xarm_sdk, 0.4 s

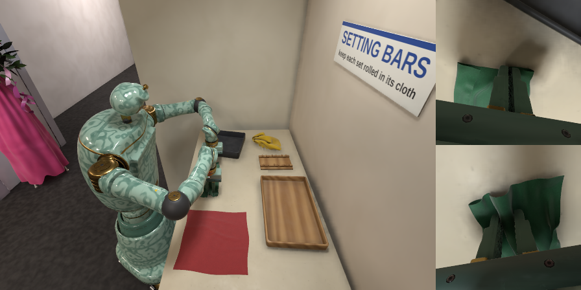R 464 -86 14, -1 1 -100, -100 1 1, 17. L 464 122 16, -1 0 -100, 100 0 -1, 3. Base. Camera 577 -816 786, -7 82 -57, 100 5 -5
right.set_servo_cartesian([464.3, -85.8, 13.7, 179.2, 0.4, -90.7])
right.set_gripper_position(128)
left.set_servo_cartesian([464.1, 121.9, 16.2, -179.6, -0.1, 89.9])
left.set_gripper_position(24)
base.move(0.0, 0.0, 0.0)

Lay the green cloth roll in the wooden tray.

right.set_servo_cartesian([467.6, -85.4, 24.8, 179.7, -0.1, -91.2])
right.set_gripper_position(74)
left.set_servo_cartesian([467.6, 121.3, 26.8, -179.1, 0.5, 89.8])
left.set_gripper_position(3)
base.move(0.1, 0.0, 0.0)
